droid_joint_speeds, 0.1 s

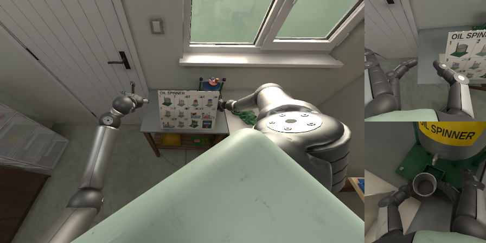R joints 50 57 -126 47 27 3 -155, 566 -630 48, 74 -3 -68, -4 -100 0, 42, tips 0 -32 144, 23 79 145, 0 29 146, -23 78 145. L joints 32 2 -38 91 -23 -62 117, 671 -106 320, 67 -38 -64, -60 -79 -15, 33, tips 0 26 145, 23 -101 130, 0 -24 147, -23 -103 129. Torso joints 851. Base. Camera 114 -42 845, 46 -30 -84, -54 -84 0

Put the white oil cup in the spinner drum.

[0.01, -0.03, 0.05, 0.01, -0.09, -0.15, 0.06, 0.78, 0.000, 0.000, 0.000, 0.000, 0.000, 0.000, 0.000, 0.000, 0.000, 0.000, 0.000, 0.000, 0.00, 0.00, 0.00, 0.00, 0.00, 0.00, 0.00, 0.74, 0.000, 0.000, 0.000, 0.000, 0.000, 0.000, 0.000, 0.000, 0.000, 0.000, 0.000, 0.000, 0.000, 0.000, 0.000, 0.00]
